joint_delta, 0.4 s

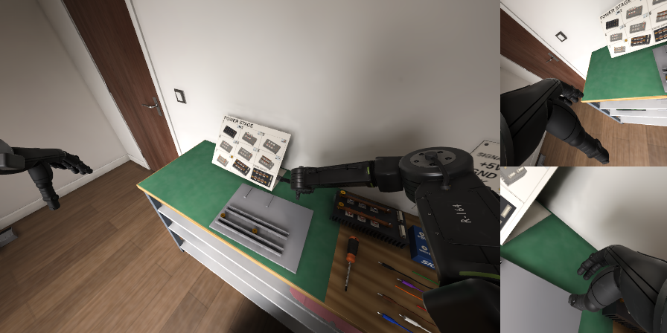R joints 93 41 -126 92 50 -67 115, 575 -286 102, 0 -1 -100, 71 -70 1, 32, tips 12 17 105, 20 61 105, 5 62 105, -8 34 56, -18 33 50. L joints 157 85 -130 127 86 -80 42, 425 332 404, 0 0 -100, -100 0 0, 81, tips 13 10 103, 18 -89 104, 3 -90 105, -11 -90 102, -24 -88 86. Torso joints 837. Base. Camera 138 -10 664, 75 -10 -65, -13 -99 0

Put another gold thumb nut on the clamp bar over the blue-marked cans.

R491451514485470589380501t500500500i500500500m500500500r500500499l500500500 B500500500
